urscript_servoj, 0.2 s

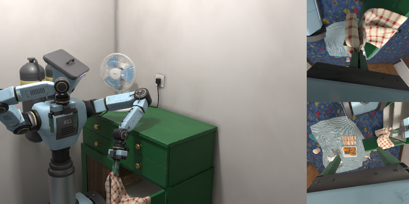R joints 137 37 -103 99 -51 100 -118, 370 -164 1048, 0 0 -100, 0 100 0, 110. L joints -66 139 47 125 72 -33 2, 403 112 730, 26 -39 -88, 97 8 25, 3. Torso joints 89. Camera 1789 -915 1630, -70 66 -28, 68 73 2
servoj([2.3926, 0.6388, -1.7944, 1.7276, -0.8835, 1.7513, -2.0647]) # right
rq_move(0) # right
servoj([-1.1576, 2.4324, 0.8172, 2.1768, 1.2653, -0.5732, 0.0294]) # left
rq_move(249) # left
set_torso([0.089])

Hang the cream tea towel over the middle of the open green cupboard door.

servoj([-1.1606, 2.4324, 0.8177, 2.1624, 1.2625, -0.5585, 0.0193]) # left
rq_move(245) # left
